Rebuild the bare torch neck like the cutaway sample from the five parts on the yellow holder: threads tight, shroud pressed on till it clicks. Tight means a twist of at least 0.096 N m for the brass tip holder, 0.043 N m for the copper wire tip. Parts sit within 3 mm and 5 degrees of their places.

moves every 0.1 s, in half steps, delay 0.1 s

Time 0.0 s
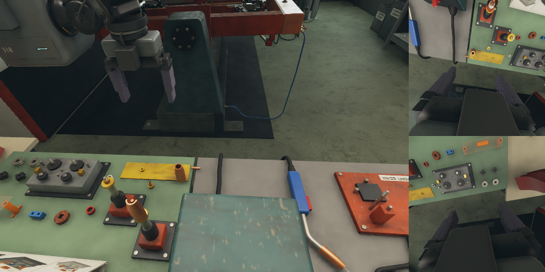C544 R341566374500600500400500509094e271473397 L465564348500600500400500510094e467483423

hold
B500503501
B500510504
B501519507
B501529511
B501538514
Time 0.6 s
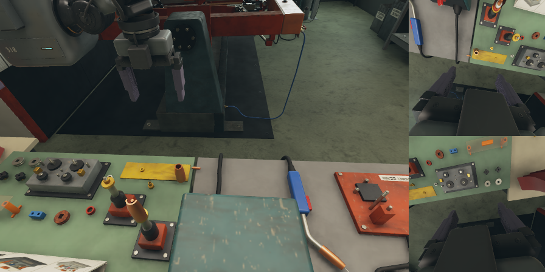C544 R350566373500600500400500507094e280474395 L475564350500600500400500508094e475483424

B501546517
B500552520
B500557522
B501561523
B501565524
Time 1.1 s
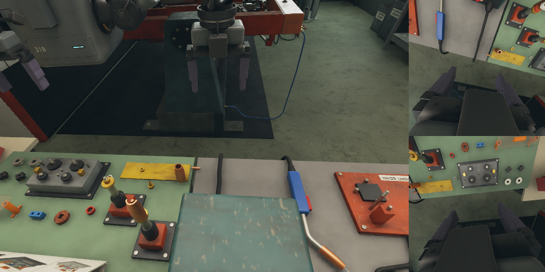C544 R387566371500600500400500499094e314474387 L512564358500600500400500500094e507483432

B501566525
B500566525
B500565525
B501563524
B501558522
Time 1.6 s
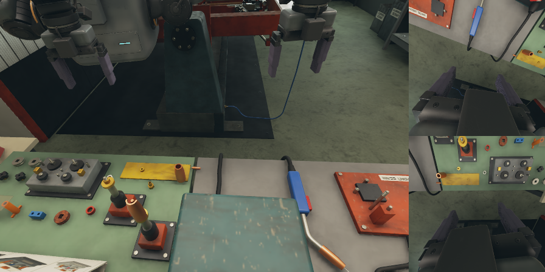C544 R431566373500600500401500490094e357473382 L558564371500600500401500490094e545483445

B501553520
B501546518
B500539515
B500530512
B501521508
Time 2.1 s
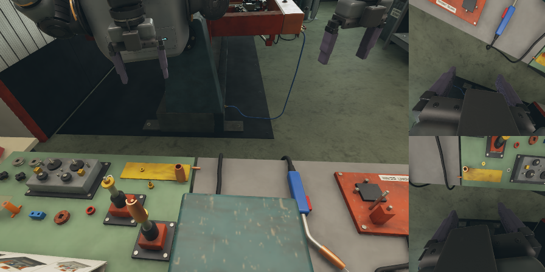C544 R461566376500600500401500483094e386473380 L587564383500600500401500484094e569483456

B501512504
hold
hold
R486508491500508500460 B500500500
R475520479500516500460
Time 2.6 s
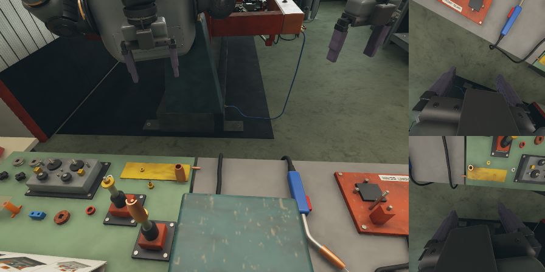C544 R463567376500600500401500485094e389474380 L590564384500600500401500483094e572483457

R460530468500526500460
R445540457500534500500
R435550449500544500460
R428556443500554500468
R426558442500560500500
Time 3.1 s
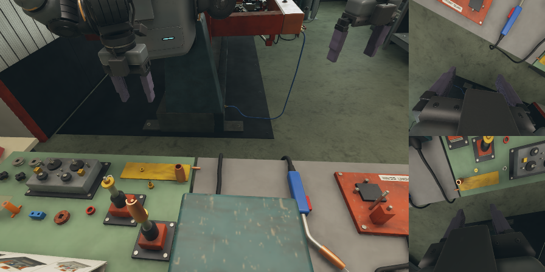C544 R450577365500600500401500517054e380480374 L590564384500600500401500483094e572483457

R428558445499562502500
R430558445499564502500e453536483
R431558446498564499500
R433560447498566499500
R433562447499566502500
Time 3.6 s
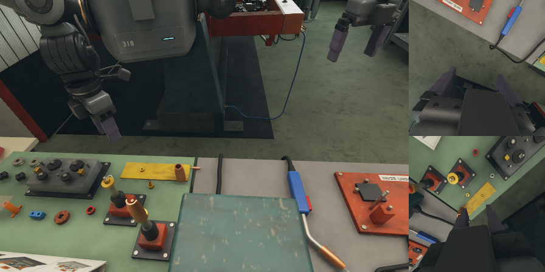C544 R428596347500600500434500576042e363494366 L590564384500600500401500483094e572483457

R435564447499564502500e456558481
R437566450498564499500e451568484
R438570452498564499500e452574486
R440576453500562500500e460578487
R445584457500560500500e472572489
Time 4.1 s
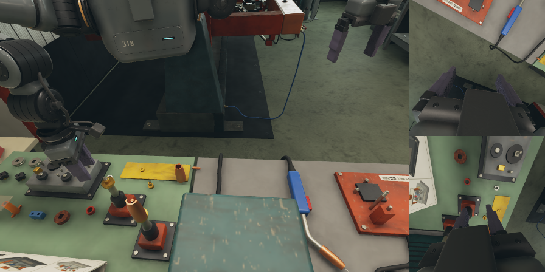C544 R411615333500600501491499600042e351513362 L590564384500600500401500483094e572483457

R454588462497556501500
R467584472497546501500
R480576483498536499500
R494558494498524499500e498544493
R499540497500514500500e497542495
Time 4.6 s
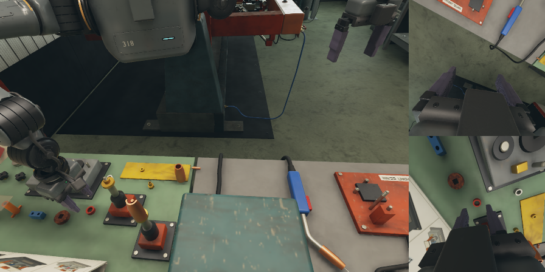C544 R402637327500600500532500595042e349529359 L590564384500600500401500483094e572483457

R501520498500506500500
hold
hold
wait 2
R502516501
R504532501
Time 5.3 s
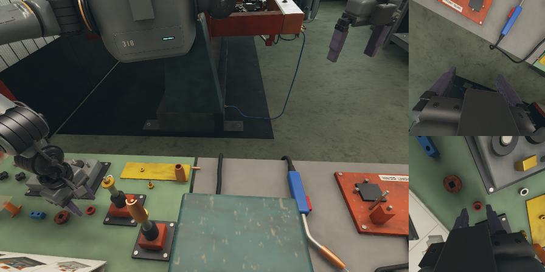C544 R403639326500600500534500594042e349532358 L590564384500600500401500483094e572483457

R505534504
R502528501
R500520500
R500514500
hold
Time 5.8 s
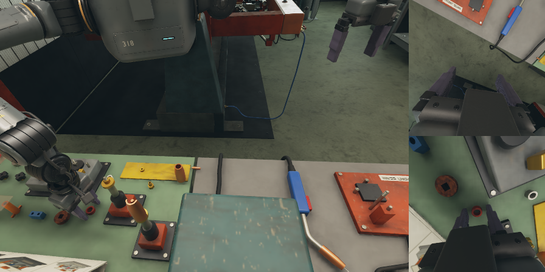C544 R403647327500600500534500594042e351536357 L590564384500600500401500483094e572483457

hold
R500500500500500500476
hold
hold
hold
hold
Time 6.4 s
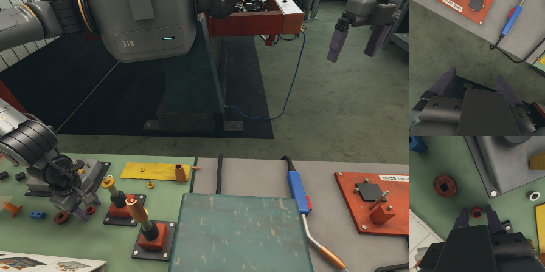C544 R403648327500600500534500594037e351537357 L590564384500600500401500483094e572483457

hold
hold
R500500500500500500493
R500500500500500500504
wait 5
R500490500
R500476500500498500500
R504460499500494500500
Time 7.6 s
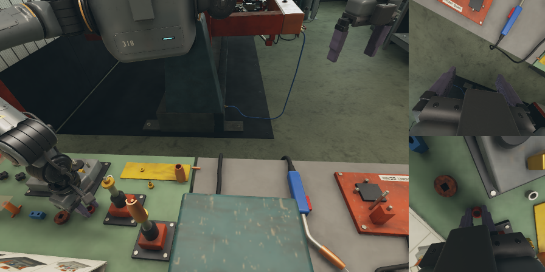C544 R403646327500600500533500594023e350535357 L590564384500600500401500483094e572483457

R511444499500492500500
R519426500500488500500
R531416502500484500500
R542412501500482500500
R551414500502480501500e533446496
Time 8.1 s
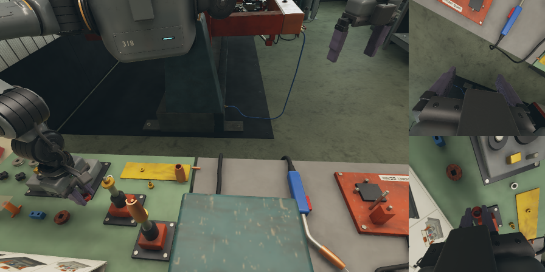C544 R410625327500600499521501598023e351524358 L590564384500600500401500483094e572483457

R554416501502480501500
R557418500500482500500
R556428502500484500500
R554442501502486501500e547454499
R546466500502490501500e546456500
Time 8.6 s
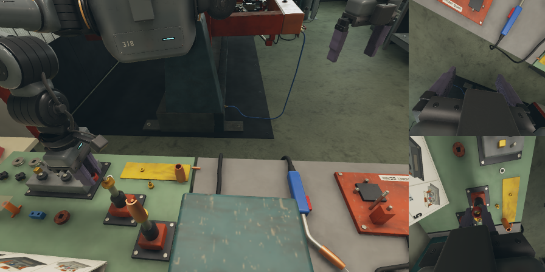C544 R426604327500600500504500600023e363511358 L590564384500600500401500483094e572483457

R534486499500492500500
R519502500
R506510500500498500500
R500508500
hold
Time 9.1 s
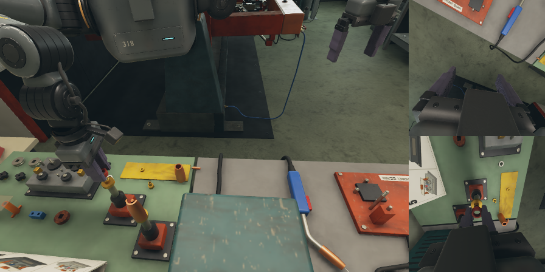C544 R430604327500600500500500600023e368509357 L590564384500600500401500483094e572483457

hold
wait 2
R500504500
R500508500
R500510500
R500510500
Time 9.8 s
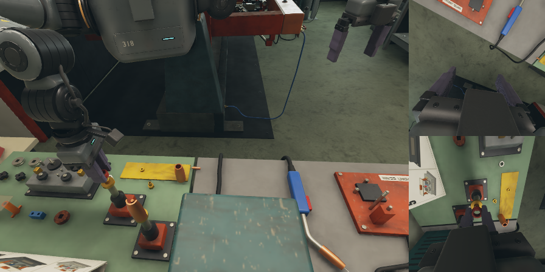C544 R430605327500600500500500600023e368510357 L590564384500600500401500483094e572483457

R500510500
R500510500
R500508500
R500506500
R500506500
